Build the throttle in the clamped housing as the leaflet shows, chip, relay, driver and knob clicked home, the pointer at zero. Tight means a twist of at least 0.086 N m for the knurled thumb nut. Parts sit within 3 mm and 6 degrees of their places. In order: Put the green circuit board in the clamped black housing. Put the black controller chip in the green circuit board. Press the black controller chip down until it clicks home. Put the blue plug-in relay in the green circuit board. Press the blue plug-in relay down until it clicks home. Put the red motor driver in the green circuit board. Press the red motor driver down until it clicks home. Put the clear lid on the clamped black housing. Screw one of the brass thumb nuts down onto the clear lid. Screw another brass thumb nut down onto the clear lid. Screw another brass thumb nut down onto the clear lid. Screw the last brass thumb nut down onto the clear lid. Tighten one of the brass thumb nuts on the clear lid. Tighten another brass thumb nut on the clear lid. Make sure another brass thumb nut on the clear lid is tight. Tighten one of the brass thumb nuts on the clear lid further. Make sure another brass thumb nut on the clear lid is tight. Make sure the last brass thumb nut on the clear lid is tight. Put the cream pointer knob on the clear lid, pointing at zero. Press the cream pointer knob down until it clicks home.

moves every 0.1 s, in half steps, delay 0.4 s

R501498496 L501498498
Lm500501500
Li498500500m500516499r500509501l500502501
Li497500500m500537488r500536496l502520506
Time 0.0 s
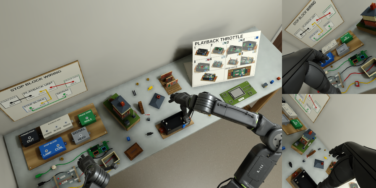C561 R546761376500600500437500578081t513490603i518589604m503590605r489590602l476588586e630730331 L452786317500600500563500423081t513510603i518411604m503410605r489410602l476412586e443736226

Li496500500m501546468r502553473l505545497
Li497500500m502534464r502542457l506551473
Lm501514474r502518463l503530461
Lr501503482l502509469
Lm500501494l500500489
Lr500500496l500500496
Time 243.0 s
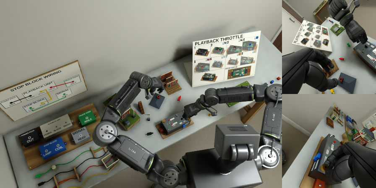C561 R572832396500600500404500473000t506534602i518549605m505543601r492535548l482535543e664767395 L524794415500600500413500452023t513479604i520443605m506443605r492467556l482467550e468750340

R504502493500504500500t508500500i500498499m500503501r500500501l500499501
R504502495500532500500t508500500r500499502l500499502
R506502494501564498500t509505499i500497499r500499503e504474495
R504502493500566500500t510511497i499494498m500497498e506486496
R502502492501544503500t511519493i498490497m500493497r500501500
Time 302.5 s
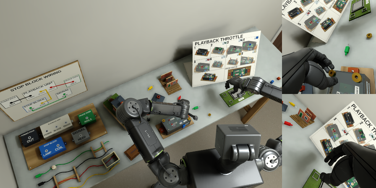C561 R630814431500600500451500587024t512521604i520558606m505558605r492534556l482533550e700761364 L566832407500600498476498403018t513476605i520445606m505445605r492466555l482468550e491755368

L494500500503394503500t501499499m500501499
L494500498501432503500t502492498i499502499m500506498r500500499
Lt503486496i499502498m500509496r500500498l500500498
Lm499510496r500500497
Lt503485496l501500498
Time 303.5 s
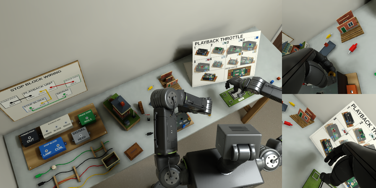C561 R630814431500600500451500587024t512521604i520558606m505558605r492534556l482533550e700760364 L566832408500600500582500443011t511473605i520453605m506445607r492466553l483468548e528742376

L498500499498586499500
L499500497498616499500m499511495r499499498l500499499e398514490
L499500497500634500500e366532486
L496500499501642498500t499485495i499504498m500504498l500499499
L496500499501644498500t496486495r500499499l500499499e369532463
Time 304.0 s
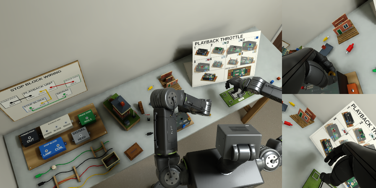C561 R630814431500600500451500587024t512521604i520558606m505558605r492534556l482533550e700761364 L566832408500600500572500430010t513472605i520453605m505447607r492466550l483468545e528740375

L499500497503646499500t494487495m501502499e379536458
L498498499503624499500t493487495r500499499l500499499e404538464
L497498501505588497500
L497498501503558497500
L497498501503540499500
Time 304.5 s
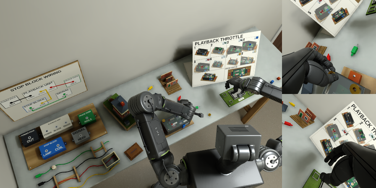C561 R630814431500600500451500587024t512521604i520558606m505558605r492534556l482533550e700761364 L566832407500600498484498401005t518470605i520453605m505452605r492465548l482466544e505744371

L497498501503534499500t493487495
L497498501502532501500
L497498501500532500500
L499500502500532500500
L498500499500534500500i500503499m499506498e554450503
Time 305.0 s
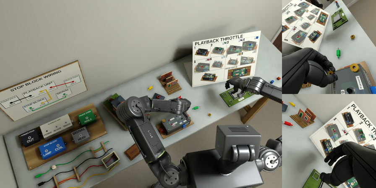C561 R630814431500600500451500587024t512521604i520558606m505558605r492534556l482533550e700761364 L566832407500600499436499423006t516471605i520453605m506450605r492464547l482465543e493747366

L501500503503536499500
L503500505503548499500
L501498504503562499500i500501500m500505498e401648501
L495498503501572498500e410670500
L494500504501586498500i499503499m500502499
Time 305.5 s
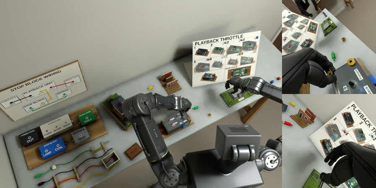C561 R630814431500600500451500587024t512521604i520558606m505558605r492534556l482533550e700761364 L566832407499600498418498442006t513471604i520454605m505450605r492464547l482465543e500739366

L497500503501606498500
L499498502501620496500i498505498e533588534
L499498502499620496500m500504498e556554541
L501498503499596496500t497492498i499503499m500503499
L501498503499560496500t500499500i501500500m500501500
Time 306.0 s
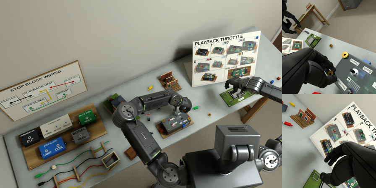C561 R629814431500600500451500587024t512521604i520558606m505558605r492534556l482533550e700761365 L566832407497600499401497487007t513471605i520454605m505450605r492464547l482465543e487761367

L501496503501514498500t500501500i501499500m500499500
L499496502501466498500t499502500i500499500e479488487
L497496501502424501500t498502500i499498500m500498500
L497498501502390501500t499502500i499498500m500497500e446444459
L498498499503382499500t499503499i499498499m500497500
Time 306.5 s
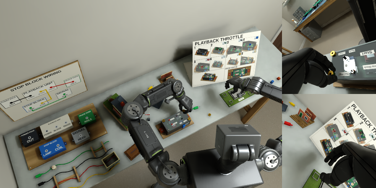C561 R630814431500600500451500587024t512521604i520558606m505558605r492534556l482533550e700761365 L566832407499600500414500551008t515472605i521453605m505449605r492464547l482465543e494773373

L499496496501396496500i500498499m500499500
L501496496501416496500e508408484
L501496496501428496500t500501500e542386495
L499498497501434498500i500499500r500500501l500500501e563382500
L498498493499438497500i500498501m500499500r500501504l501502502e547420498
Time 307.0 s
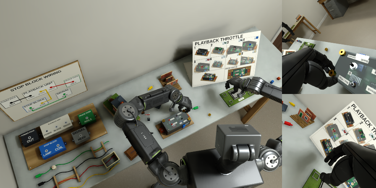C561 R630814431500600500451500587024t512521604i520558606m505558605r492534556l482533550e700761364 L566832408497600500400497500015t513475605i521449605m505446605r492464547l482465543e487766368

L501498492497440497500t500499500r500501503l500502504e503494499
L499498496499438497500r500501505l500501503e470550501
L497498501501438498500i499500500
L497496503503430499500r500501504l500500501
L500496500502406501500r500500502l500500501e511542523
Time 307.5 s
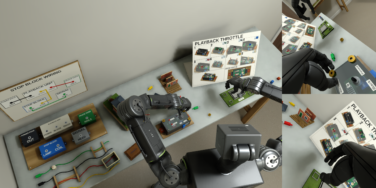C561 R630814431500600500451500587024t512521604i520558606m505558605r492534556l482533550e700761364 L566832407499600500417499444018t513477604i521446605m505446605r492465550l482466544e494745365

L503496499502380501500l500500501e548526539
L503496499502364501500r500500501l501500501e584502551
L503498499502358501500t500497500i500504500m500504500l501500503e629458551
L503498499502356501500t500496500i500505500m500505500e666420540
L499500497503360503500m500505500e678412522
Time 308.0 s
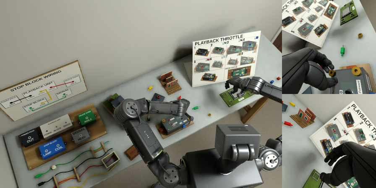C561 R630814431500600500451500587024t512521604i520558606m505558605r492534556l482533550e700761364 L565832407500600498450498413018t513476604i520446605m505445605r492466555l482467547e490754367

L496500499503372503500t499500500i500501500m500501500e655434509
L494502498501394503500t500497499i500502499m500502499r500500499l500500499
L494502498501432503500t501492497i499504498m500506497r500500498l500500498
Lt501489496i499505498m500508496r500500497
Lt502490497i500503499l501500498
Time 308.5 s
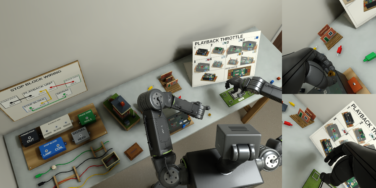C561 R630814431500600500451500587024t512521604i520558606m505558605r492534556l482533550e700761364 L566832407501600499554498416012t513473604i520450606m505448606r492466556l482467550e515745375

Lt502489497r500500498l501500498
Lr500500498
Lt502488496i499502499m498509496r500500498l500500498
L497500497498516499500t504475489i498509496m498516492r500500498l500500498e504488495
L497500497498538499500t507462478i497516492m498523487r500499498
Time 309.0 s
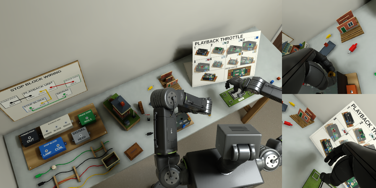C561 R630814431500600500451500587024t512521604i520558606m505558605r492534556l482533550e700761364 L566832408500600501582500443012t512474604i520453604m506446606r492466553l483467548e528742376

L497500497498564499500t508458472i497518490m498526484r500499498l500499498e480474485
L497500497498582499500i497518490m498526484e447490489
L495500496500588500500i498519490m499525485r500499498e418514494
L494500494500582500500t500472481i498514493m499521488l500499499e402534497
L497498489501560498500t497483490i497514494m499512494e421536497
L502496488500534500500t496488494i498514495m500506497r499499499l500499499
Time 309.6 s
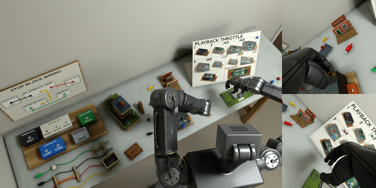C561 R630814431500600500451500587024t512521604i520558606m505558605r492534556l482533550e700760364 L566832408500600500574500433009t513471603i518454604m505446606r492466550l482467545e527740375

Lt494495499i498513496m500502500
Lt493501501i496508497m500498501
Lt492504502i496510497m499499501
Lt492507504i497509498m500499501
L497498495500500500500t492508504m500500501
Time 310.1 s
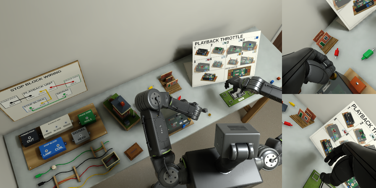C561 R629814432500600500451500587024t512521604i520558606m505558605r492534556l482533550e700761364 L565833409500600500530500405000t521455598i521451605m505460601r492465548l482465543e512744374

Lr500500501l500501501
hold
Lm500502499
hold
Lt492509503i499504498m500498500r500500501l501500501
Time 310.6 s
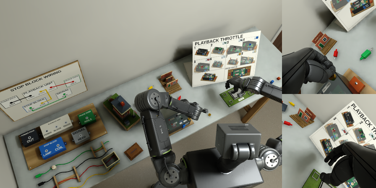C561 R630814432500600500451500587024t512521604i520558606m505558605r492534556l482533550e700761364 L566832409500600500527500404000t521456600i521450606m505456604r491464547l482465543e512744374

Lt492516504i500497499m500492501l500500501
Lt492521504i500493499m500488501r500501504l500501504
Lt491523505i500493500m500490501l500501503
Lt489526505i500495500
Lt487528505r500500502l500500501
Lt484529504l501500501
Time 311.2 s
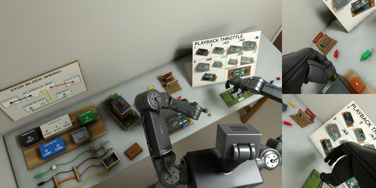C561 R630814431500600500451500587024t512521604i520558606m505558605r492534556l482533550e700761364 L566832409500600500528500404000t521457600i520450606m505453605r491464549l482466544e512744374

Lt485521500r500500502l501500501
Lt493509499l500500501
Lt502495500l500500501
L503498497500502500500t506488501r500500501l500500501
L502496492500498500500t508486501
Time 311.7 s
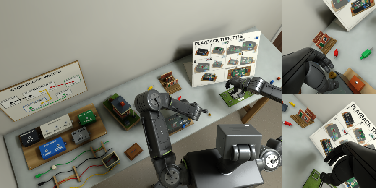C561 R630814431500600500451500587024t512521604i520558606m505558605r492534556l482533550e700761364 L565832408500600500528500404031t509487605i520443606m505443606r491465553l482467548e511744374

L503496490500480500500t507488500r500501501
L501496492500456500500t505491499
L502498494500432500500t501498500e563492512
L501498496500416500500t499502500e590474506
L499500497500414500500e589478504
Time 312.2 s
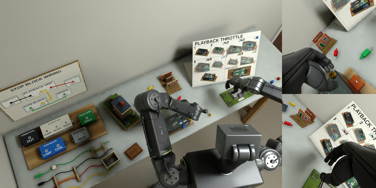C561 R630814431500600500451500587024t512521604i520558606m505558605r492534556l482533550e700761364 L566832408500600500528500404025t511481605i520443606m505443606r491465555l482467549e511744374

L496502499502424501500t499497500i500504500m500504500
L496502501500450500500t499495500i500506500m500506500
L496502501500474500500t500494500i500506500m500503500
Lt500498500i500501500m500503499
Lt502481493i498508497m499511495r500500499
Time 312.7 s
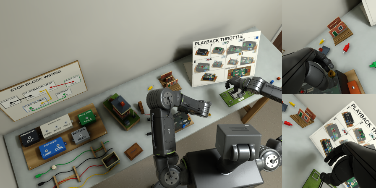C561 R630814431500600500451500587024t512521604i520558606m505558605r492534556l482533550e700761364 L566832407500600499572499430022t513478605i520443606m505443606r491466555l482467550e524741375

Lt505465482i497516493m499519490r500500497l501500498
Lt507459473i497519490m498524486
Lt507460473i498517491m497525486
Lt506461473i498516492m495526485r500500498l500500498
Lt501475482m497522487r500500498
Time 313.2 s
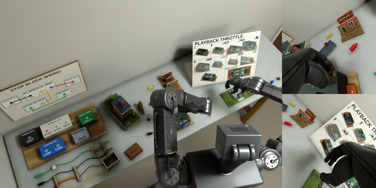C561 R630814431500600500451500587024t512521604i520558606m505558605r492534556l482533550e700761364 L566832408501600500582499443012t513472604i519452604m506445606r491466555l482467549e528742376

Lt501479485i500516493m498518489r500500498l500500498
Lt496515506i503498502m499499501r500500502l500500502
Lm499499501
hold
Lt493519507r500500502l500500501
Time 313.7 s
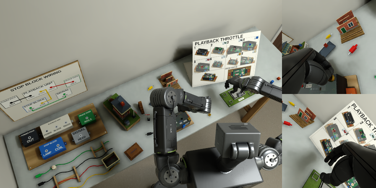C561 R629814432500600500451500587024t512521604i520558606m505558605r492534556l482533550e700761364 L565833409500600500582500443000t517455598i516453604m506452604r492466551l482467546e528742376

L499498496500500500500t491522508l500500501
Lt490525508
Lt489528507r500500501
L502502492t488530506l501500501
Lt487532505
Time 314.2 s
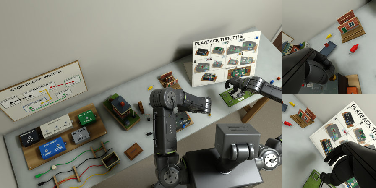C561 R630814431500600500451500587024t512521604i520558606m505558605r492534556l482533550e700761364 L565832409500600500583500444000t519455599i520448606m505450606r492467554l482467548e528742376

L506502489500510500500t486534505e504496499
L510504482498534499500t486536504e500486494
L513506475498560499500t486538503e491480489
L511508474498578499500t485539503i500501500
L508506475498576499500t483540503e456496492
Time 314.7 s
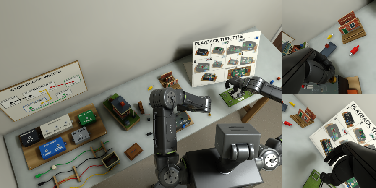C561 R630814432500600500451500587024t512521604i520558606m505558605r492534556l482533550e700761364 L565832410500600501583501444000t517459601i520449606m505450606r492467555l482467550e528742376

L499504483498554499500e461504498
Lt497508499i500501500e477508501
Lt507494501i498512495m500512494r500499499l500500499
Lt510467498i496521491m499519490r500500497l500500498
Lt510452490i495525487m498523486
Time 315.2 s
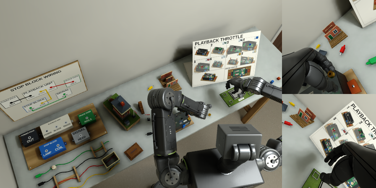C561 R630814431500600500451500587024t512521604i520558606m505558605r492534556l482533550e701761364 L567832407500600500553500415032t503493606i520450606m505447606r492467555l482467550e525738374

Lt509455489i495520489m498521487r500500498l500500498
L499498496500500500500t507513500i499494502m500499501r500500502l500501502
Lt508498500i500491503m500498502r500500502
Lt509496499i500491502m500498501l500500501
Lt503492499i500494501r500500501l500500501
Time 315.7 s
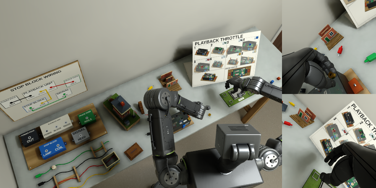C561 R630814432500600500451500587024t512521604i520558606m505558605r492534556l482533550e700761364 L566832408501600499547499412004t506472605i520459603m505453604r492467553l482467548e521738373

Lt500496499
Li500501500
Lt499499499i500501499m500500499
Lt499505499i500495499m500493499
Lt499506500m500492499
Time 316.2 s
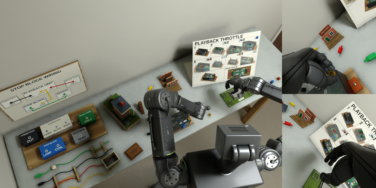C561 R630814431500600500451500587024t512521604i520558606m505558605r492534556l482533550e700761364 L566832407500600499547499412011t514473605i520448606m505449606r492467555l482467549e521739373

hold
Lm500499500
L499500496
L501502492502502501500
L501500490502492501500
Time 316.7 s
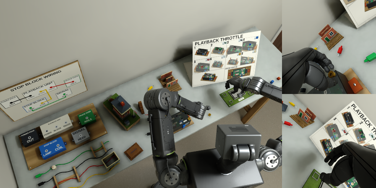C561 R630814431500600500451500587024t512521604i520558606m505558605r492534556l482533550e700761364 L566832408500600499547499412019t513476604i520445605m505444605r492467555l482467550e521739373

L501500492500476500500
L500498494500458500500
L499498496500444500500
L498500499500442500500e534514511
L496504499500446500500t500498500
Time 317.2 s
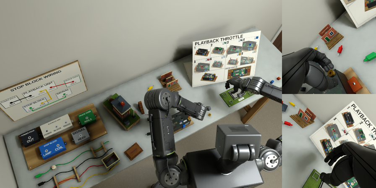C561 R630814431500600500451500587024t512521604i520558606m505558605r492534556l482533550e700761364 L566832407500600500549500413023t513479605i520443605m505443605r492467555l482467550e522739373

L496504499500460500500t500494500i500504500m500504500
hold
Lt501494500i500504500m500504500
Lt501494499i500499500m500504500
Lt501495499i500501500m500502500
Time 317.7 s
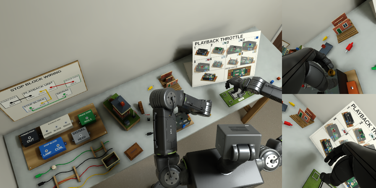C561 R630814431500600500451500587024t512521604i520558606m505558605r492534556l482533550e700761364 L566832407500600500575500434023t512479605i520443605m505443605r492467555l482467550e527741375

Lt502484495i499507498m500505498r500499499l500500499
Lt504469485i498516494m499513493r500500498l501500498
Lt507460473i496523489m499519488r500500497
Lt507462473m499519489l501500498
Lt507462473i495522489r500500498l501500498
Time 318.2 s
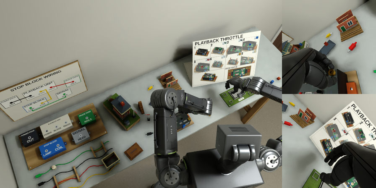C561 R630814431500600500451500587024t512521604i520558606m505558605r492534556l482533550e700761365 L566832407501600500582499442014t512474605i520446605m505448605r492467555l482467550e528742376

Lt506463474i494522490r500500498
Lt507466476i494521490m500512493r500500498l500500498
Lt506470481i495519492m500509495r500500498l500500498
Lt505476487i496516494m501505498r500500498l500500498
Lt503483493i496512496m502498501r500500498l500500498
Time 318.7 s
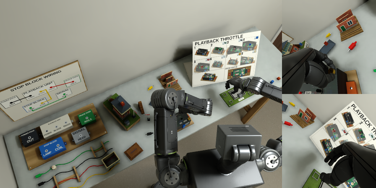C561 R630814431500600500451500587024t512521604i520558606m505558605r492534556l482533550e700761364 L567833406500600500582500442002t512466602i522449605m505455602r492467552l483467547e529742376

Lt501491497i495508498m501494503r500500498
L497500503500508500500t501494498i497507498m501492503r500499498l500499498
L497502503500534500500t500495498m501491503l500499499
L497502503500558500500t500492497i497510496m501493503
L499502504500576500500t500486494i497513495m501497502r499499500l500499500
